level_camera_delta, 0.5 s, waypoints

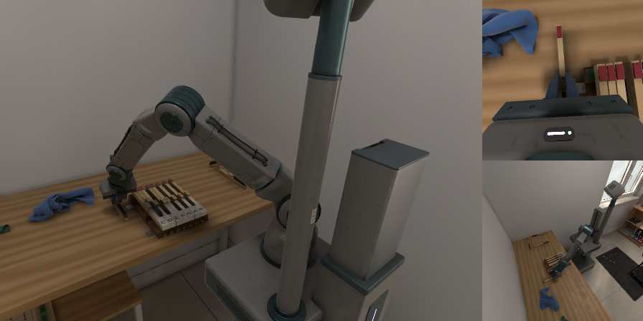R -425 613 951, -33 84 43, 80 0 60, 13. Base. Camera 649, 2 41 91, 100 -5 0

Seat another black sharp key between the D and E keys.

R501472500500500500487 B500500500
